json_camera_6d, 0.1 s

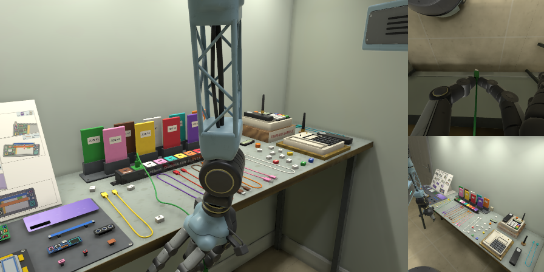R 2 303 716, -12 86 49, -82 19 -54, 1, tips 0 -12 175, 30 126 155, 0 12 178, -30 126 155. Base. Camera 1231, 0 -96 -29
{"arm": {"position": [0.002, 0.303, 0.716], "rotation": [0.563, 0.470, -0.680, -0.817, 0.192, -0.544], "gripper": 0.001, "thumb": [0.000, -0.012, 0.175], "index": [0.030, 0.126, 0.155], "middle": [0.000, 0.012, 0.178], "ring": [-0.030, 0.126, 0.155]}, "base": [0.000, 0.000, 0.000]}

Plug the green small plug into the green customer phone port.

{"arm": {"position": [0.003, 0.302, 0.715], "rotation": [0.563, 0.470, -0.680, -0.817, 0.192, -0.544], "gripper": 0.000, "thumb": [0.000, -0.007, 0.174], "index": [0.030, 0.126, 0.155], "middle": [0.000, 0.004, 0.175], "ring": [-0.030, 0.126, 0.156]}, "base": [0.000, 0.000, 0.000]}
